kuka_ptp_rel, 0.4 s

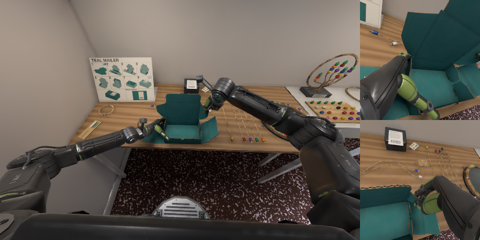R joints 69 33 -70 97 47 -86 96, 555 -116 955, -3 33 -94, 83 -52 -21, 0, tips 16 38 124, 27 50 125, 6 50 125, -9 41 58, -21 40 53. L joints 44 47 -78 93 49 -7 85, 505 76 846, 1 -87 -49, -99 -7 10, 96, tips 25 36 108, 20 -127 109, 4 -126 112, -12 -127 109, -28 -117 93. Torso joints 453. Base. Head 2 50. Camera 99 3 1417, 64 2 -77, 4 -100 0

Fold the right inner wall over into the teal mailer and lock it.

R: PTP_REL {A1 -0.59, A2 4.95, A3 -0.87, A4 1.23, A5 2.21, A6 12.89, A7 -15.15}
R: SET_ring({ring_x -0.3, ring_y 1.2, ring_z -0.9})
R: SET_little({little_x -0.4, little_y 0.9, little_z -1.1})
L: PTP_REL {A1 0.01, A2 0.00, A3 0.05, A4 0.06, A5 -0.03, A6 -0.09, A7 0.03}
